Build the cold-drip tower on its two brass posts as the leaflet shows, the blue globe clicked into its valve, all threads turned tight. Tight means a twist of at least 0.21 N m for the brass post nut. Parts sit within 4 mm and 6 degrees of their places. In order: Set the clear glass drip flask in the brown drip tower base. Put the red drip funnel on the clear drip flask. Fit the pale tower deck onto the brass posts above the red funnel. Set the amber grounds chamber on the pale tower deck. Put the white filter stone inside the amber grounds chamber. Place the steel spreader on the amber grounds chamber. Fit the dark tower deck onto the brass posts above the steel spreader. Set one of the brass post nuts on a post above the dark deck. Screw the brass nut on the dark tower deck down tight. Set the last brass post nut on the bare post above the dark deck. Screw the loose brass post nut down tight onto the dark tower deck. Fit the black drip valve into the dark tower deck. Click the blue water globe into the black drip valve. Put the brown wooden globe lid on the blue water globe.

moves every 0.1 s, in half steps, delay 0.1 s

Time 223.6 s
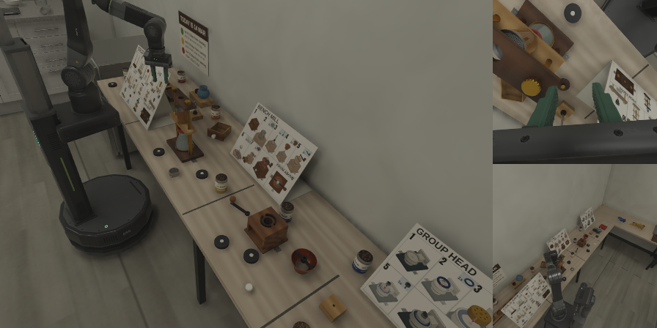C540 R412660585500600500401500516044e330560604

hold
hold
R499500501
hold
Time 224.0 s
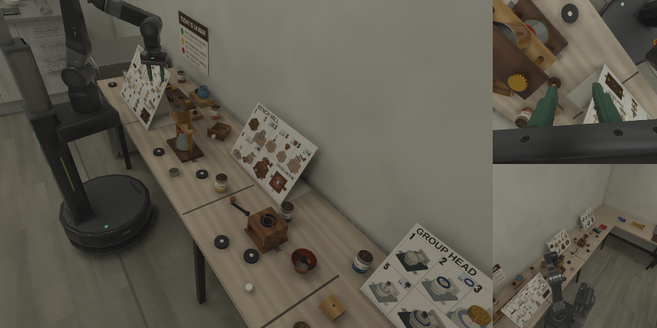C540 R407659586499600500400499506044e327559604

R502502509500498497524
R512504519497494494500
R525510534495488491500
R537516550494480487500
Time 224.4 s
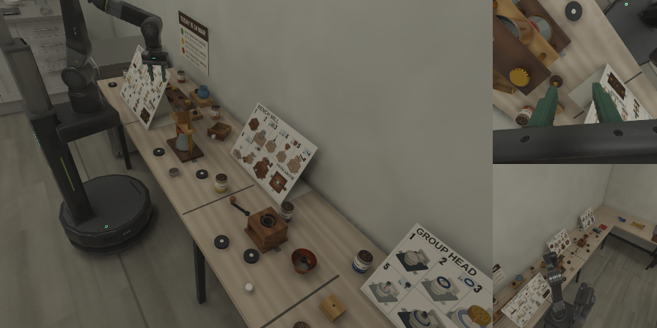C540 R409660588502600499400502503044e327559605

R548520562492476483500
R552522569491474478500
R556524574493472477500
R557524575493472477500
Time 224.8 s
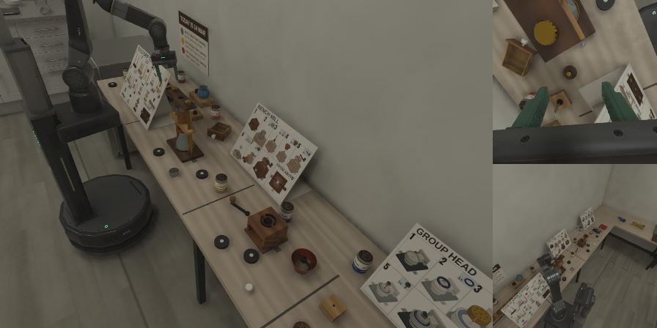C540 R420665602515599494402514484068e330560608

R557524578494470478500
R555526582494470481500
R553528586494470487500
R548530589492470491500
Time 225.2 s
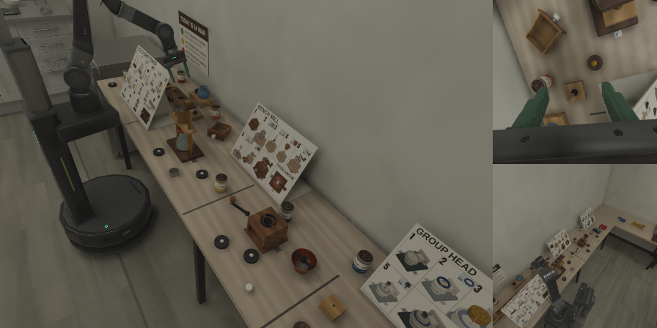C540 R432670619530595494411526463068e337562614

R538532593492470494500
R526536595490470495500
R515536597490470495500
R505538598492472497500
